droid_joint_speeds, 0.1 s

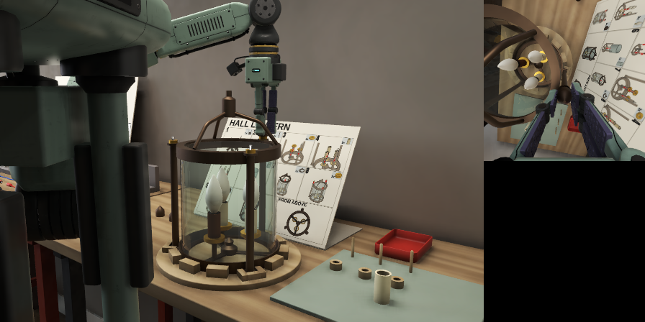R joints -18 124 71 89 55 106 -154, 593 -275 273, 0 0 -100, 95 -31 0, 23. Torso joints 609. Base. Camera -378 -348 367, 98 12 -18, 12 -99 0

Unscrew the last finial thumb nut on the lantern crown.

[0.00, 0.00, 0.00, 0.00, 0.00, 0.00, 0.00, 0.85, 0.000, 0.000, 0.000, 0.00]
